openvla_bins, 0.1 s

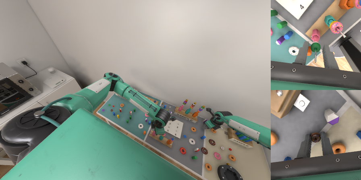R 589 316 759, 0 66 75, 95 -23 21, 22. L 146 284 641, 1 66 75, 5 75 -66, 33. Base. Camera 791, 0 -67 -75

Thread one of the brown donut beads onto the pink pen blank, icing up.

127 122 121 128 128 128 30 126 122 122 128 128 128 76 128 128 128
